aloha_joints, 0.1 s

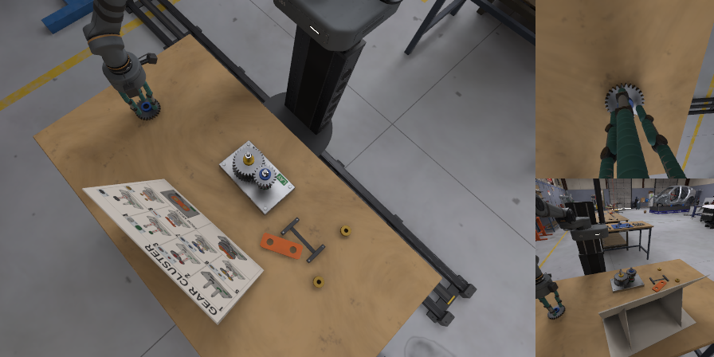R joints 32 -19 66 82 -10 37 -64, 612 -182 32, 0 0 -100, 66 -75 0, 45. Torso joints 884. Base. Camera 719 495 953, -24 -22 -94, -74 67 3
[0.559, -0.330, 1.153, 1.426, -0.175, 0.653, -1.113, 0.36, 0.884, 0.000, 0.000, 0.000]

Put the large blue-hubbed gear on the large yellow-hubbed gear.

[0.558, -0.327, 1.163, 1.421, -0.173, 0.646, -1.105, 0.19, 0.884, 0.000, 0.000, 0.000]
